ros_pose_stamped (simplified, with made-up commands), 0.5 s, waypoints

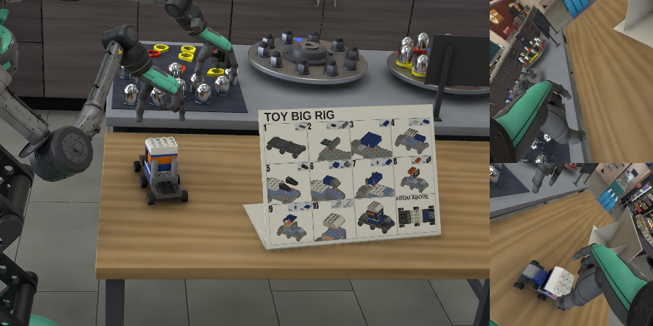R 433 93 178, -2 -2 -100, 98 18 -2, 59, tips 15 -3 124, 15 97 125, 6 43 74, -10 40 66, -22 39 59. L 580 307 197, -1 0 -100, -98 -19 1, 49, tips 15 -3 124, 15 -90 125, 6 -44 74, -10 -40 66, -21 -39 59. Base. Camera 350 -1650 969, 15 88 -46, 99 -12 8
right_pose: {position: {x: 0.4329, y: 0.0925, z: 0.1783}, orientation: {x: -0.638, y: -0.770, z: 0.012, w: 0.001}}
right_gripper: {position: 0.0589}
right_thumb: {thumb_x: 0.0150, thumb_y: -0.0034, thumb_z: 0.1241}
right_index: {index_x: 0.0151, index_y: 0.0975, index_z: 0.1252}
right_middle: {middle_x: 0.0065, middle_y: 0.0435, middle_z: 0.0739}
right_ring: {ring_x: -0.0098, ring_y: 0.0402, ring_z: 0.0657}
right_little: {little_x: -0.0216, little_y: 0.0393, little_z: 0.0595}
left_pose: {position: {x: 0.5798, y: 0.3068, z: 0.1967}, orientation: {x: 0.772, y: -0.635, z: -0.003, w: 0.002}}
left_gripper: {position: 0.0493}
left_thumb: {thumb_x: 0.0149, thumb_y: -0.0027, thumb_z: 0.1241}
left_index: {index_x: 0.0152, index_y: -0.0902, index_z: 0.1253}
left_middle: {middle_x: 0.0063, middle_y: -0.0436, middle_z: 0.0742}
left_ring: {ring_x: -0.0096, ring_y: -0.0403, ring_z: 0.0663}
left_little: {little_x: -0.0213, little_y: -0.0386, little_z: 0.0590}
base: {forward: 0.0000, left: 0.0000, turn_left: 0.000}

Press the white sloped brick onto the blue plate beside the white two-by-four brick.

right_pose: {position: {x: 0.4326, y: 0.0921, z: 0.2465}, orientation: {x: -0.638, y: -0.770, z: 0.001, w: -0.004}}
right_gripper: {position: 0.0649}
right_thumb: {thumb_x: 0.0151, thumb_y: -0.0083, thumb_z: 0.1240}
right_index: {index_x: 0.0151, index_y: 0.1015, index_z: 0.1252}
right_middle: {middle_x: 0.0065, middle_y: 0.0437, middle_z: 0.0737}
right_ring: {ring_x: -0.0099, ring_y: 0.0401, ring_z: 0.0650}
right_little: {little_x: -0.0215, little_y: 0.0396, little_z: 0.0588}
left_pose: {position: {x: 0.5798, y: 0.3068, z: 0.1966}, orientation: {x: 0.772, y: -0.635, z: -0.003, w: 0.002}}
left_gripper: {position: 0.0489}
left_thumb: {thumb_x: 0.0149, thumb_y: -0.0029, thumb_z: 0.1242}
left_index: {index_x: 0.0152, index_y: -0.0909, index_z: 0.1252}
left_middle: {middle_x: 0.0063, middle_y: -0.0436, middle_z: 0.0740}
left_ring: {ring_x: -0.0096, ring_y: -0.0402, ring_z: 0.0658}
left_little: {little_x: -0.0209, little_y: -0.0388, little_z: 0.0583}
base: {forward: 0.0001, left: -0.0002, turn_left: 0.000}
